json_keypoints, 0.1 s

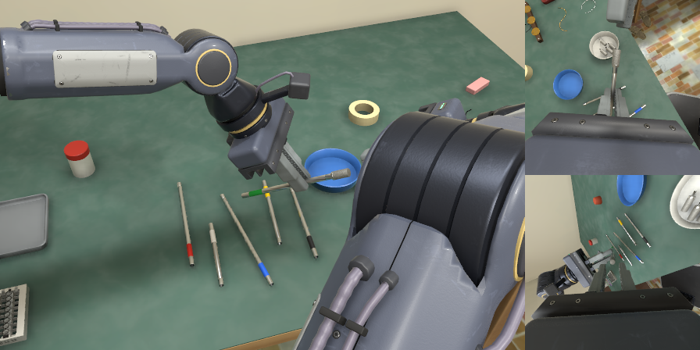R 630 -174 191, 2 83 -55, -20 -54 -82, 24. L 625 -72 136, 17 -50 -85, -98 -13 -12, 7. Camera 131 -233 655, 65 29 -70, 38 -92 -2
{"right": {"points": [628.4, -273.6, 257.7, 634.8, -161.9, 209.0, 625.9, -185.5, 173.3]}, "left": {"points": [604.0, -11.4, 237.6, 611.5, -73.6, 134.3, 637.7, -70.0, 137.6]}}

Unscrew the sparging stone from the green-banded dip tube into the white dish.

{"right": {"points": [630.0, -271.9, 253.4, 635.9, -158.9, 207.5, 623.7, -181.6, 171.5]}, "left": {"points": [606.8, -13.4, 238.4, 617.8, -75.9, 136.0, 637.5, -74.0, 138.9]}}
